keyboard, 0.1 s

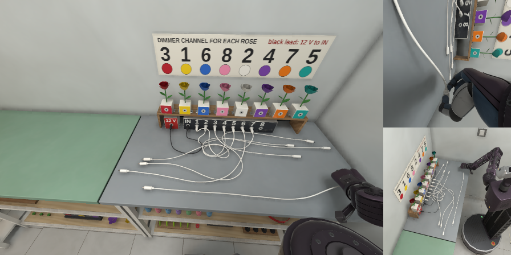R 525 488 234, 73 68 10, -13 -1 99, 2, tips 14 28 89, 16 49 91, 5 37 55, -8 34 50, -18 33 45. Base. Camera 542, 0 68 73, 100 0 0

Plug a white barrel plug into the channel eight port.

> a10 r3 w13 k1 q4 x2 ring 0 0 -1
